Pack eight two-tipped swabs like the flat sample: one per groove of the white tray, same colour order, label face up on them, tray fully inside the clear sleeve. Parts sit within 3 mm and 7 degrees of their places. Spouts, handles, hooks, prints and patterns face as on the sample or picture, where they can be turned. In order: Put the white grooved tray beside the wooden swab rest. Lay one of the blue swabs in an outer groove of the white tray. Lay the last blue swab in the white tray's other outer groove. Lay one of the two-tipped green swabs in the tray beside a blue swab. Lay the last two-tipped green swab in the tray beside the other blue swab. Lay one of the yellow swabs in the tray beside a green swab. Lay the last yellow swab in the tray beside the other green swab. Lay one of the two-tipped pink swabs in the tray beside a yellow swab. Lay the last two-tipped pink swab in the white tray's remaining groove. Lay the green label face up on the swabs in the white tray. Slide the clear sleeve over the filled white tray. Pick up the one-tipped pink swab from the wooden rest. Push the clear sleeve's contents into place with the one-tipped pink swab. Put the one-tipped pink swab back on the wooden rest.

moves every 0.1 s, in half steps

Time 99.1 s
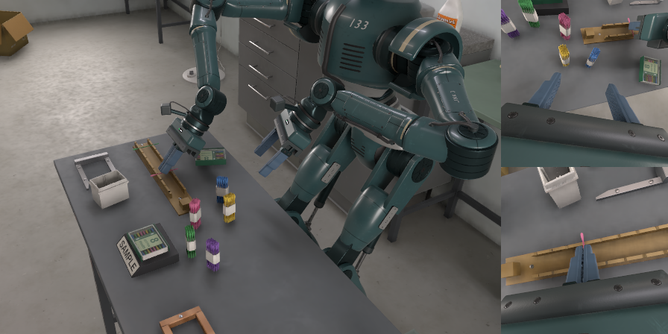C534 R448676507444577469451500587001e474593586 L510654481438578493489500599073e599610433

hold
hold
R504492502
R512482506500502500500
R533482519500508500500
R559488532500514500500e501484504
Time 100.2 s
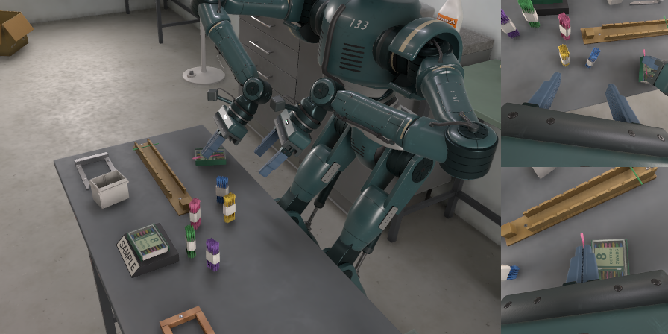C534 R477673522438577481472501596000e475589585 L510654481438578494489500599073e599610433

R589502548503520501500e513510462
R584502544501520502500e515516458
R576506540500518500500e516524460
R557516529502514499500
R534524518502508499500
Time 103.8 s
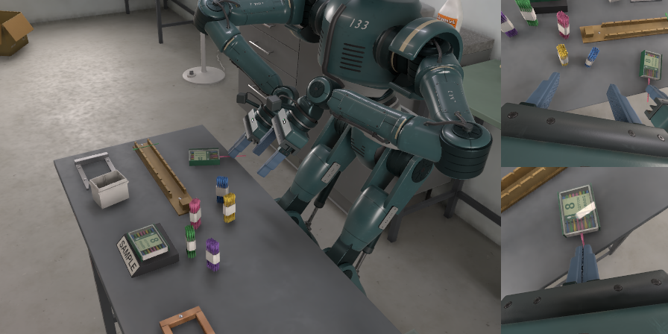C534 R491679532436576492488500599000e477597577 L508654482440580494489500599077e595610434

L463508523502500472500
L456508531502500467500
L452508533502500464500
L450510537504500463500e396486543
L448512544504500463500e397486552
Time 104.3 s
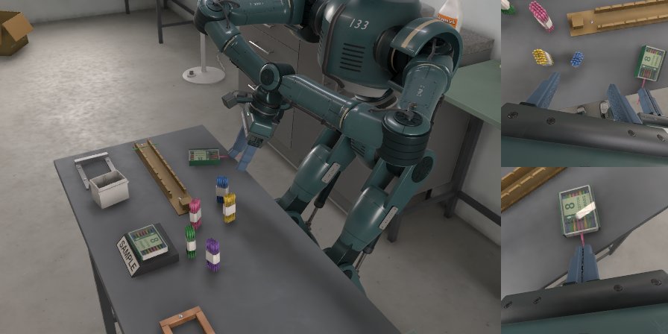C534 R491679532436576492488500599000e477597577 L496657490468595496489500599077e569608441

L444516553505502465500
L440522561505500465500
L440530571504500471500
L441536580501500477500
L444542585500500486500
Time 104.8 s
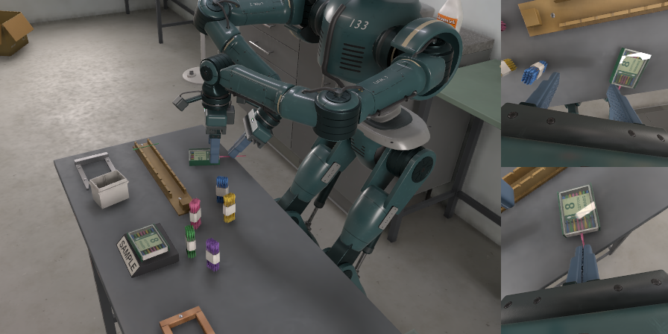C534 R491679532436576492488500599000e477597577 L482663505495600500489499599077e542609463

L452544585500500493500
L458546583
L463540572
L472530554
L484520533
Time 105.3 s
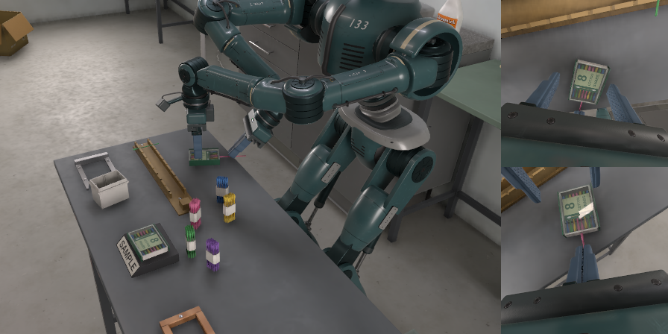C534 R491679532436576492488500599000e477597577 L469674527501600500490500599077e531613486

L492510513501498502500
L496504505
hold
hold
L498506497500502500500
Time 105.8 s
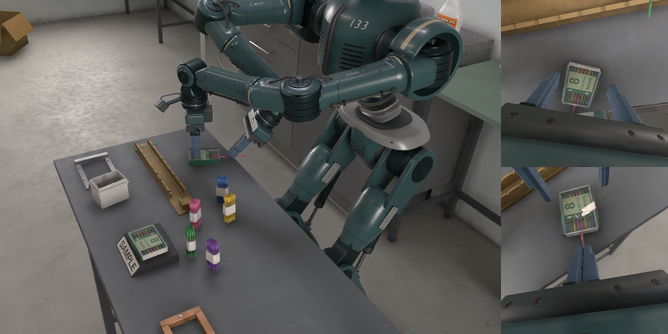C534 R491679532436576492488500599000e477597577 L468676529500600500489500599077e530614488

L497516495
L497522495
L498524497
L499522498
L500520500
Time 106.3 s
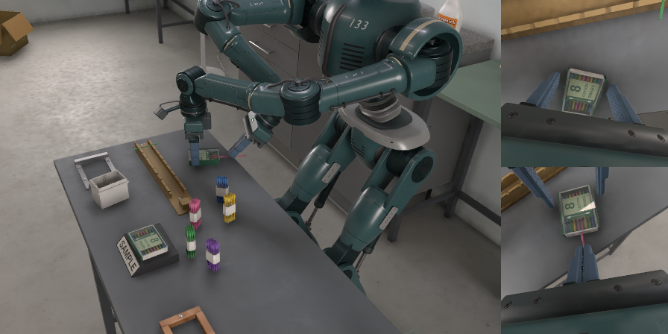C534 R491679532436577492488500599000e477597577 L468681528500600500490500599077e531616489

hold
hold
hold
L500500500500500500483
hold
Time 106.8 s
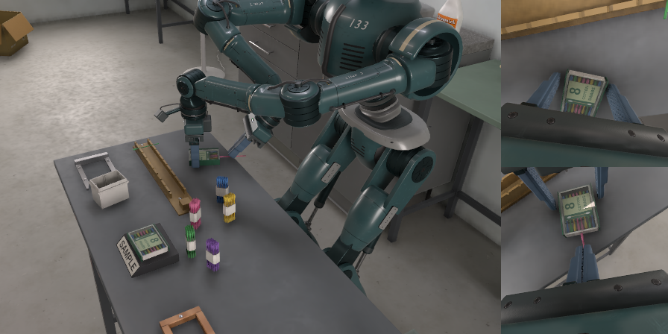C534 R491679532436576492488500599000e477597577 L468682528500600500490500599071e531617489

L500502500
hold
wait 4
R497500499
R494500499
R490500500
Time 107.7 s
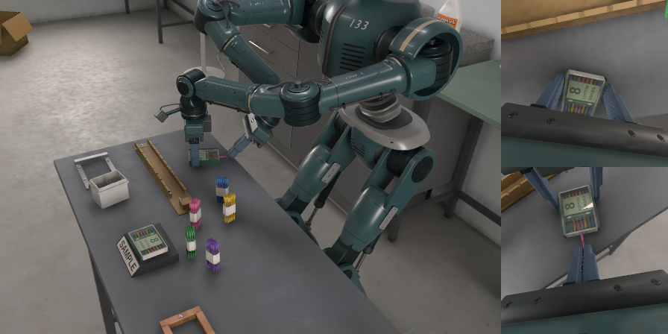C534 R491679532436577492488500599000e477597577 L468682528500600500490500599061e531617489

R489500498
R489500498
R489500498
R488500501
R490500500
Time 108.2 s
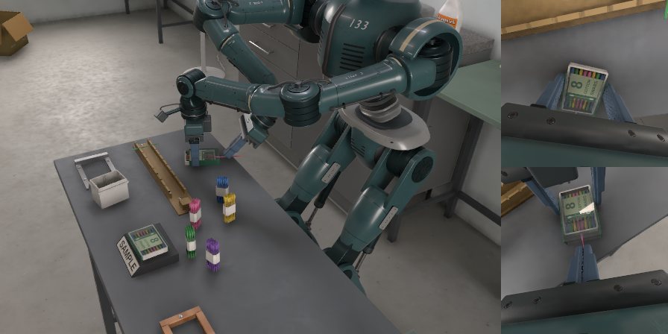C534 R488679532436577492488500599000e476597579 L468682528500600500490500599061e531617489

R492500498
hold
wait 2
R500500500
R498500501
R497500499
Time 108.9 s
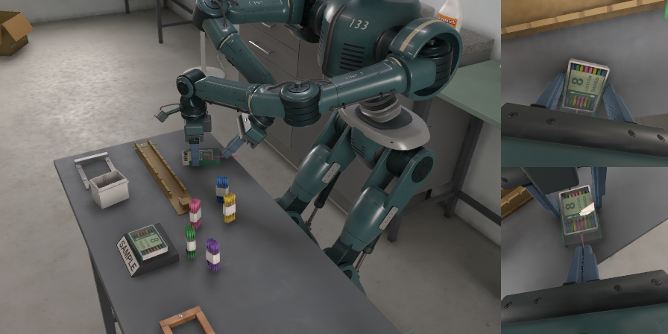C534 R487679532436576492488500599000e476596579 L468682528500600500490500599061e531617489

Re502492496 L500502500500500500514
R510500500
R524498503
R538496505
R539492507502498499500
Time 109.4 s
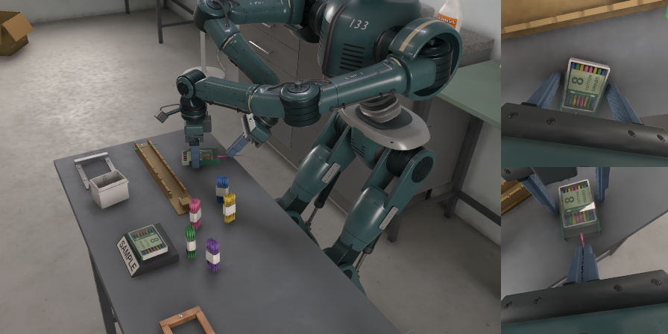C534 R491679532436576492488500599000e477596577 L468683528500600500490500599075e531617489

R524484517502490496500
R499476530504482492500 L500496500
R479478539506474488500 L500486500
R469484543508470487500e476450592 L502476499501500502500
R465488548508468487500 L510470483500500507500
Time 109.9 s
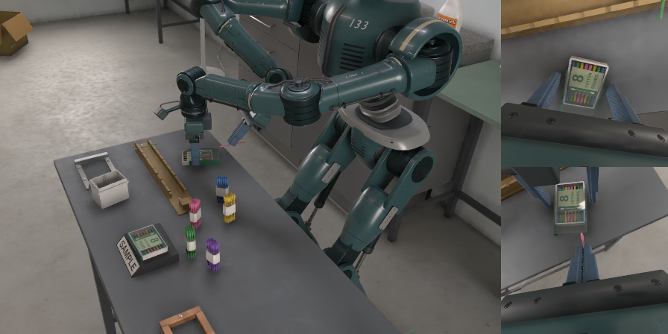C534 R490674540445582485469497595000e473588590 L468680528500600500490500599075e531616488

R467488547507468485500e485472625 L522468465499500513500
R469486546507468485500e493494637 L536472443498500518500
R468486544508468487500e503508637 L545478432497498527500
R469488539511466488500e511508624 L548484443497498531500
R468490532511466488500e518508600 L547490470497500534500
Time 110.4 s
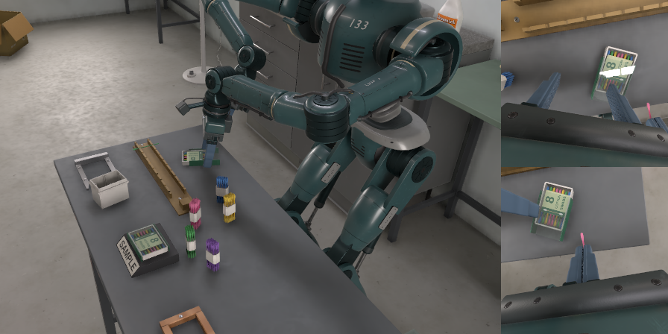C534 R481670553462589476441496581000e472586625 L478673514479598498489500599075e543613464

R468490524512466489500e518506575 L542494498497500534500
R473492517512466489500e516508555 L536500521496500532500
R474494508513466491500e510510535 L532502536496500532500
R475496503513466491500e505508521 L530504547497500534500
R478496496514466493500 L525504551498500533500
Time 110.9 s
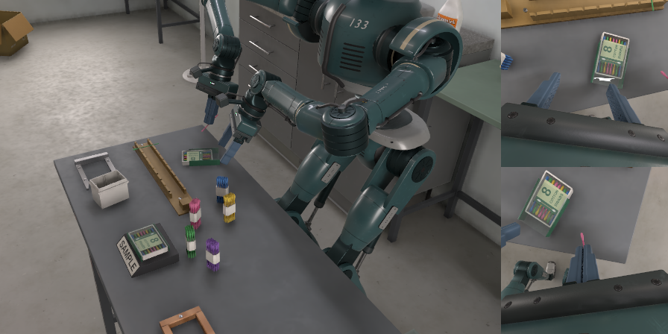C534 R474669557476594477421495561000e476588638 L487672519452588495489500599075e549616457

R479496490513466494500 L523504550499500527500
R479496483514468495500 L515502536498500518500
R480498478515468494500 L509502523499500513500
R481500472517466496500 L505502511
R483502468517466496500
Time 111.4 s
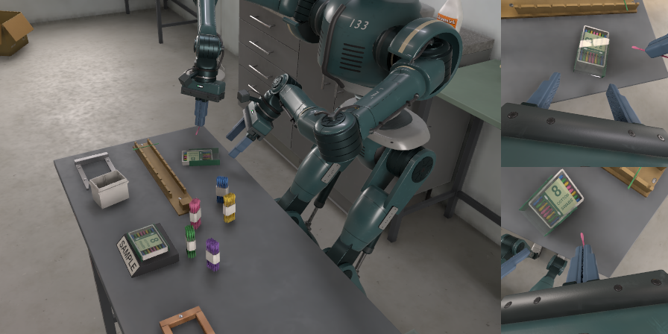C534 R469668553488598485406494534000e473586629 L491673529436577494490499599075e547621461

R482502464517466496500
R483500461515468497500
R484500460515468497500
R483502461517466496500
R483502461515468497500e498500431
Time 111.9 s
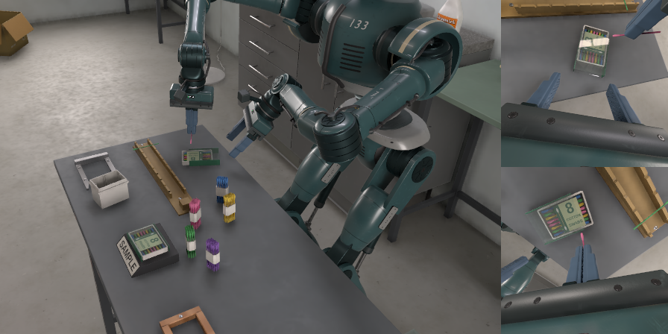C534 R463668541496600499400496499000e471587612 L491673529436577494490499599075e547621461

R483502461515470497500
R485504464512472496500
R489508474509478496500
R491516484506486498500
R496518491503492501500
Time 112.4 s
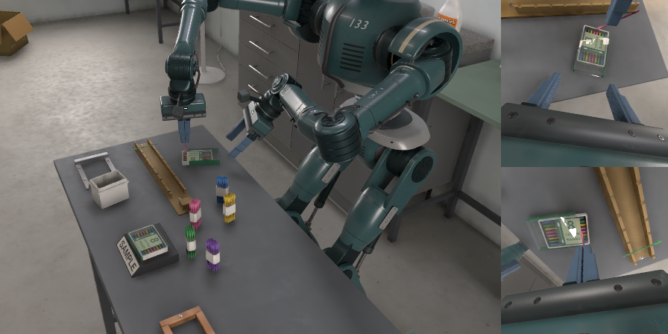C534 R460670533498600509403500476000e471589598 L491673529436577494490499599075e547621461

R499514498
hold
hold
hold
R498502501
R498504501
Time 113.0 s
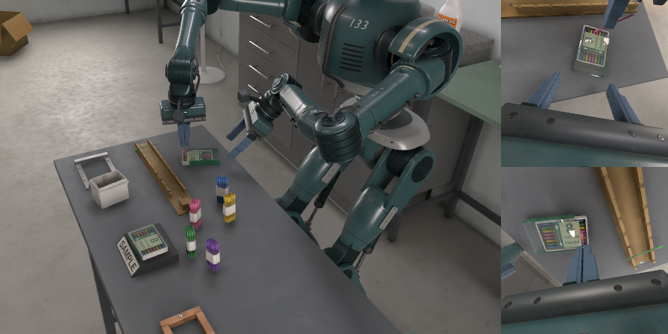C534 R460672533498600509403500475000e471590597 L491673529436577494490499599075e547621461

R498506501
hold
R500502500
hold
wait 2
R503502501
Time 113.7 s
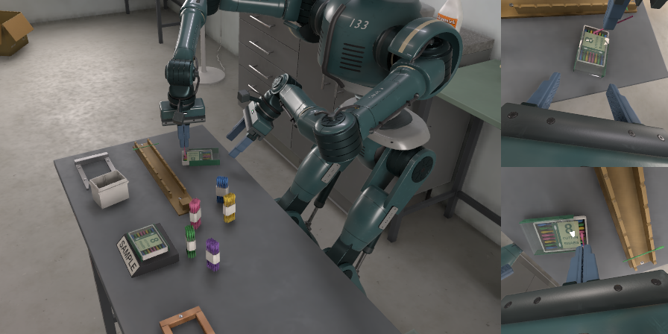C534 R460673533498600509403500475000e471590597 L491673529436577494490499599075e547621461

hold
R503502501
R503500501
R506500501
R506500501
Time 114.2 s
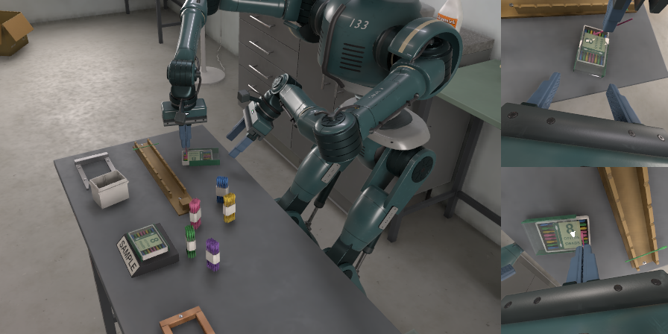C534 R460673533498600509403500475000e471590597 L491673529436577494490499599075e547621461

R506500501
R506500501
hold
R503502501
hold
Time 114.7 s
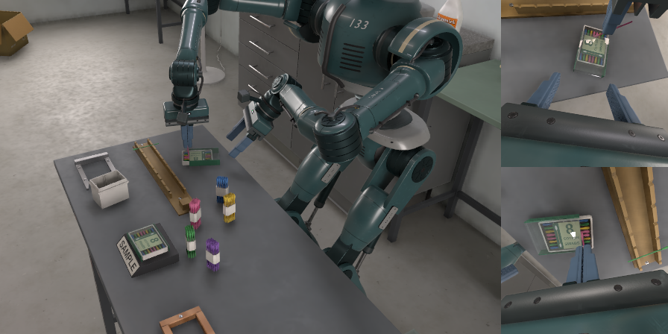C534 R462674534498600509403500475000e471590598 L491673529436577494490499599075e547621461

hold
hold
R497496499 L491504501498500504500
R492494498 L480508502497500507500
R482486498 L466514504498500511500
R476482497 L457518505499500516500
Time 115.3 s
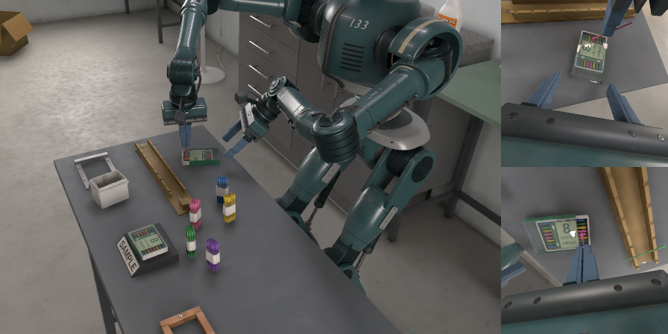C534 R460672533498600509403500475000e471590598 L487675529432573493490500599075e546623463

R476494497 L463522506497500514500
R481508496 L475522503498500508500
R489518498 L487520502
R497518499 L493518500
R501512502 L497510499
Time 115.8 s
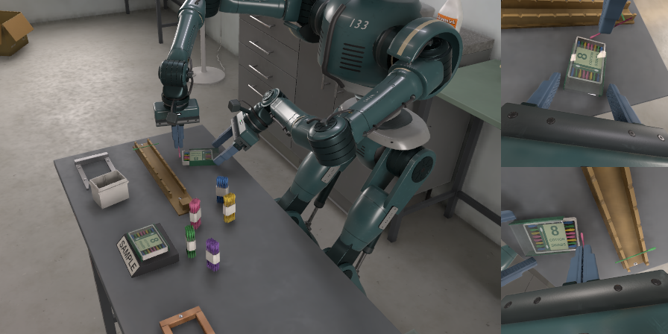C534 R456673533498600509403500475000e471592596 L481680530427568492490501599075e546627466

L500504500
hold
L500500500500500500485
hold
hold
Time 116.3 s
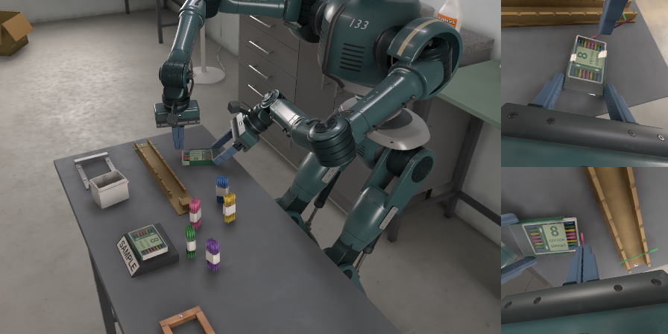C534 R456674533498600509403500475000e471592597 L481681530427568492490501599061e546627466

hold
hold
R503500501
R506500501
R508500502
R510500500
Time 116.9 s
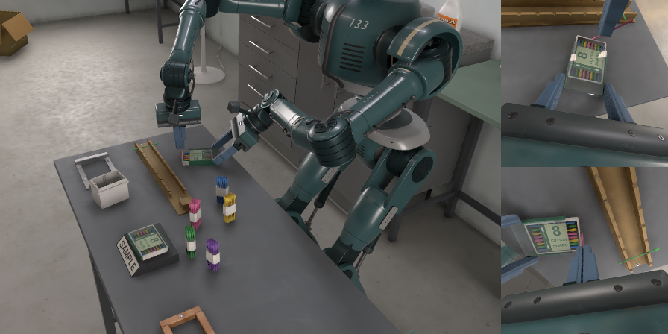C534 R457674533497600509403500475000e471592597 L481681530428568492490501599061e546627466

R510500500
R510500500
R508500502
R509502503
R511502502
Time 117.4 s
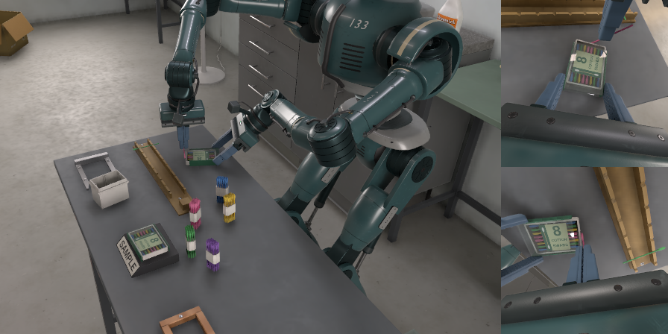C534 R459674533497600509403500475000e471591597 L481681530428568492490501599061e546627466

R510500500
R510500500
R508500502
hold
hold
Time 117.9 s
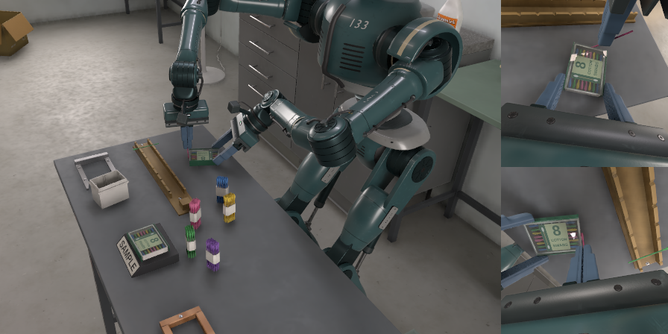C534 R462674534497600509403500475000e471591598 L481681530428568492490501599061e546627466

hold
R494496499
R488492496500502500500 L500500500500500500512
R485486493497506502500
R485482489492512503500
R487486482486520505500
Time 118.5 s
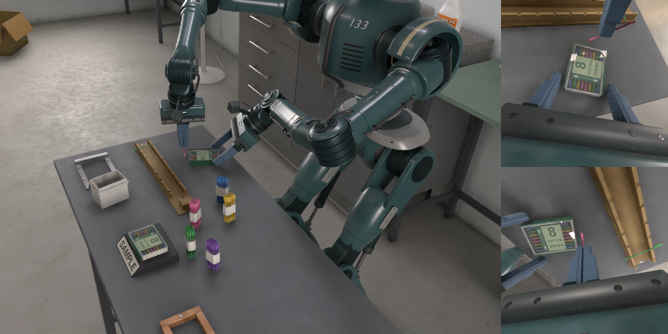C534 R459672533497600507402499478000e471590598 L481681530428568492490500599073e546627466

R490494478483526507500
R491500477481528508500
R493500476481530508500e501492504
R493500476481530508500 L502490499
R493500476481530508500 L503476498
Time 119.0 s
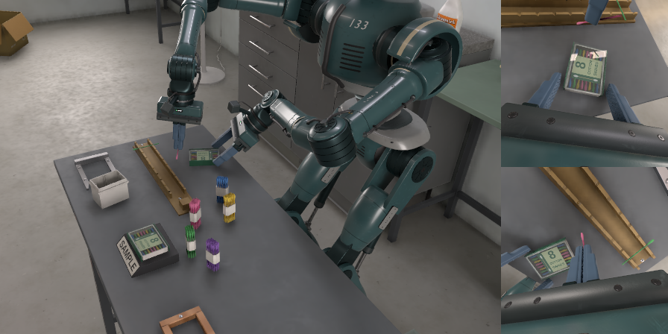C534 R456671526489599491401490507000e471589600 L481680530427568492490500599073e546627466

R492500479481530508500 L507462493
R491500477481530508500 L513450484e506468477
R491500477481530508500 L527440469e517460461
R491500477481530508500 L538434457e531458449
R492498479481530508500 L541436454498500501500e535458449
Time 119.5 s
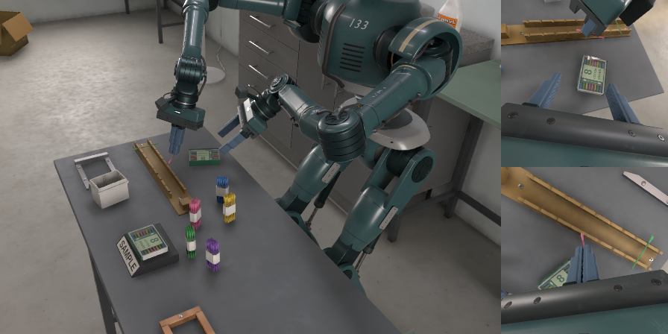C534 R454671520478595479408487536000e471588600 L487666524428568492490500599073e550618457

R491498477481530508500 L536442458
R490500478481530508500 L527458469
R491500480481530508500 L516476481
R491500480481530508500 L506490491
R490498478481530508500
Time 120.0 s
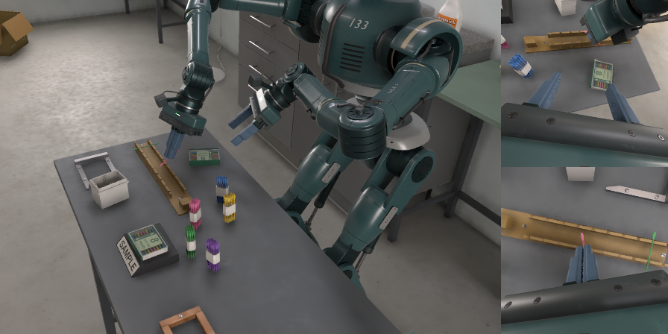C534 R452671514464588471423489563000e471590598 L493656517427568492490501599073e556612450

R491498480481530508500 L498500501
R489500481481530508500
R491504480481528508500
R492508481483528507500e503518476 L500500500
R491512484485524506500e504514478
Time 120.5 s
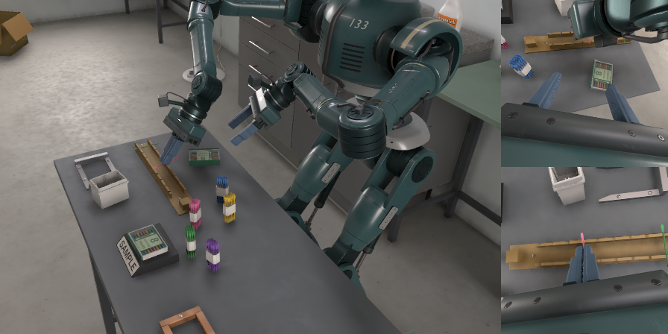C534 R449671508449580468443497582000e472594593 L493656517427568492489501599073e556612450

R495520489489518505500e504518481
R497522495495510503500e502520489
R498520497
R500514500
R500506500500500500512
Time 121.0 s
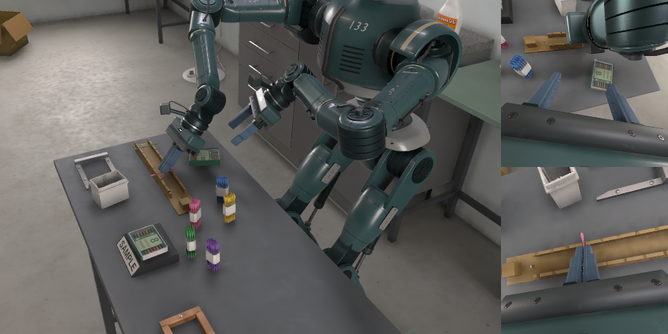C534 R448676507444577469450500587000e472598590 L493656517427568492490501599073e556613450

hold
hold
hold
R500498500
R500488500
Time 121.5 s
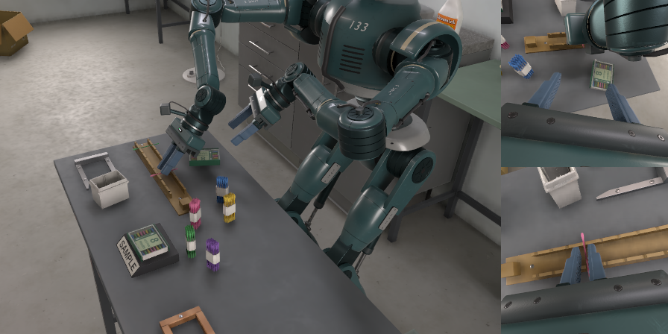C534 R448676507445577469450500587013e472598590 L493656517427568492489501599073e556612450

R501476504500500500538
R501460516
R503448532
R502440552
R502438567e496452571
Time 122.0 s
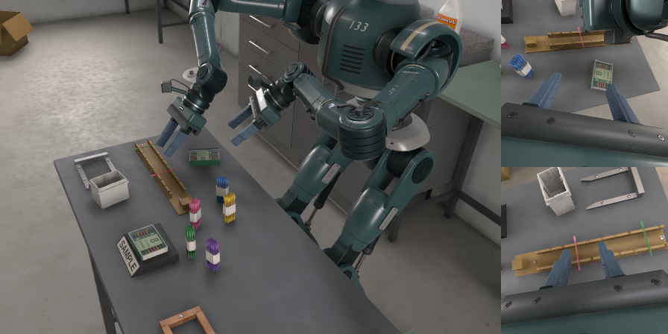C534 R449665513444577469450500587043e471591599 L493656517427568492490501599073e556613450

R504442568e500454573
R505448560e504464568
R504466544e505476550
R500478524e503486529
R501490512
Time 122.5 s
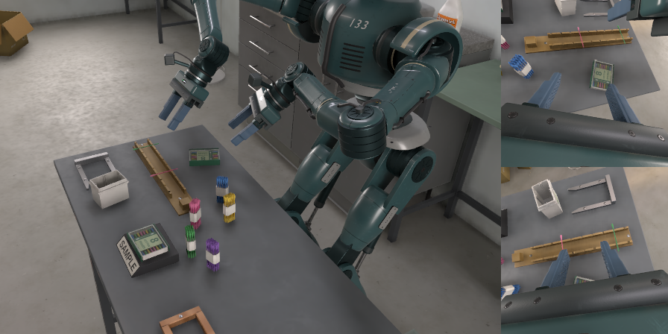C534 R449653527445577469450500587051e472583614 L493656517427568492490501599073e556612450

hold
hold
hold
hold
hold
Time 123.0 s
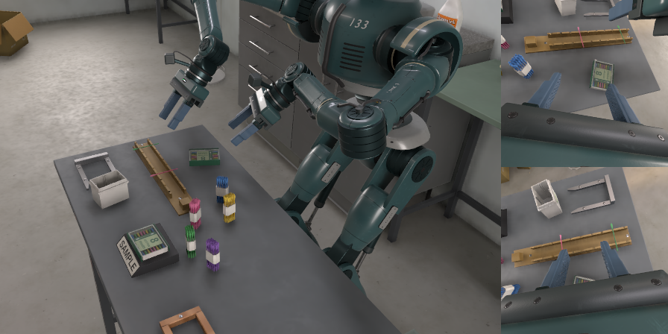C534 R450653527445577469451500587051e472582614 L493656517427568492489501599073e556612450

hold
hold
hold
hold
hold
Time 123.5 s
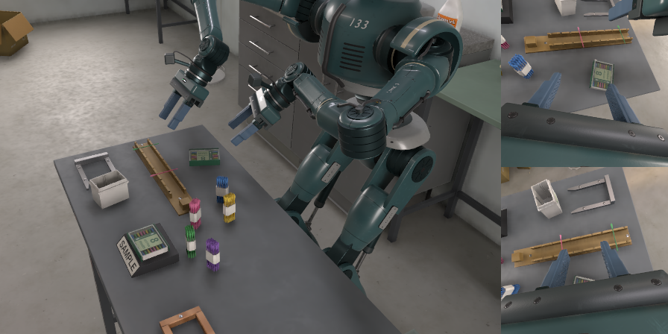C534 R450653527445577469451500587051e472582614 L493656517427568492489501599073e556612450

done
